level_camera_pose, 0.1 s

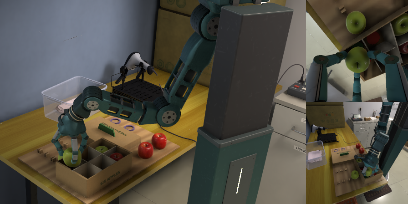R -215 857 1297, 0 100 0, 99 0 -17, 57, tips 0 -36 152, 33 19 152, -31 18 153. Base. Camera 1714, 4 44 90, 100 -9 0
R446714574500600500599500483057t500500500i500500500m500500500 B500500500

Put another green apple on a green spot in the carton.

R446717574500600500599500483042t500508498i488496497m511496497
